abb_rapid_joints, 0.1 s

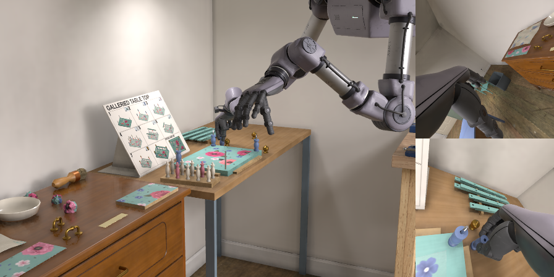R joints 0 38 45 2 -39 80, 301 -731 50, 0 0 -100, 18 -98 0, 14, tips 15 31 124, 21 59 125, 5 60 126, -11 40 61, -27 38 55. L joints 0 8 130 155 87 -164, 466 288 316, 12 34 -93, -88 -40 -26, 96, tips 15 12 123, 26 -105 124, 5 -106 125, -16 -106 122, -40 -102 103. Torso joints 667. Base. Camera 866 1571 604, -21 -95 -23, -98 22 -1
T_ROB_R: MoveAbsJ [0.4,37.6,44.5,1.7,-38.6,80.4], vmax, fine, tool0;
T_ROB_R: g_MoveTo 13.7;
T_ROB_R: Set_thumb [15.3,30.7,124.2];
T_ROB_R: Set_index [21.5,59.0,125.5];
T_ROB_R: Set_middle [5.0,59.9,125.8];
T_ROB_R: Set_ring [-11.4,40.0,61.0];
T_ROB_R: Set_little [-27.1,37.7,55.3];
T_ROB_L: MoveAbsJ [0.0,8.0,130.0,154.9,86.8,-164.1], vmax, fine, tool0;
T_ROB_L: g_MoveTo 96.0;
T_ROB_L: Set_thumb [15.0,12.0,123.1];
T_ROB_L: Set_index [25.9,-105.4,124.4];
T_ROB_L: Set_middle [5.0,-106.2,125.3];
T_ROB_L: Set_ring [-16.1,-106.3,121.7];
T_ROB_L: Set_little [-39.7,-102.0,103.2];
Set_torso [667.2];
Set_base [0.0,0.0,0.0];

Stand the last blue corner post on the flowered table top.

T_ROB_R: MoveAbsJ [0.2,37.7,44.9,1.9,-38.8,80.5], vmax, fine, tool0;
T_ROB_R: g_MoveTo 0.0;
T_ROB_R: Set_thumb [15.9,41.2,121.3];
T_ROB_R: Set_index [21.4,55.3,124.0];
T_ROB_R: Set_middle [5.0,54.1,122.8];
T_ROB_R: Set_ring [-11.4,41.0,58.0];
T_ROB_R: Set_little [-27.1,38.7,53.3];
Set_base [0.0,-0.1,0.0];
